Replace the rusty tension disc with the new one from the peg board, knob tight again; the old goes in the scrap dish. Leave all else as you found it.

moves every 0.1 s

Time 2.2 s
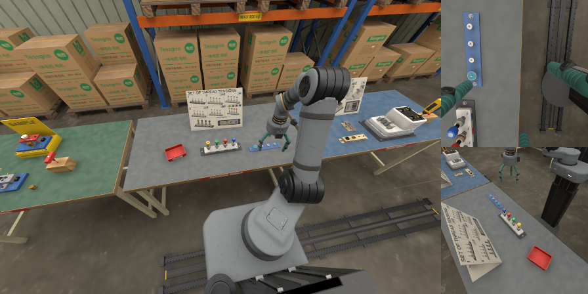C553 R573669379507600501582495443128e567553337

R500500500500500500460
R497501502500501500460
R491502504500503500460
R481504510500508500460
R470506516500512501460
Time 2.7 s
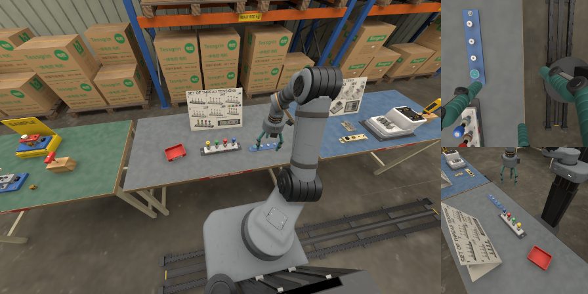C553 R567670383506600501576495436100e564554339

R461507520500515501460
R455507523501517501460
R452505525501518501460
R451503525501518502462
R451502525501518502500
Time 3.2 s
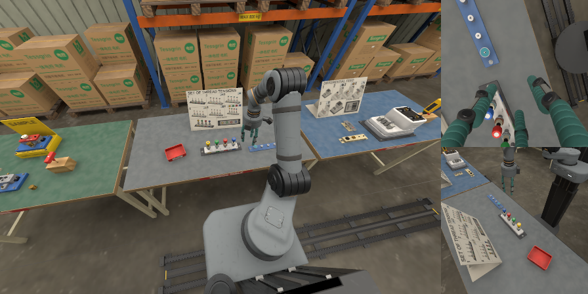C553 R542673395504600499552497414054e549560350

R452501525501518501500
R451502526501518501500
R451503526501518502500
R455509524501518502500
R461516521501518501500
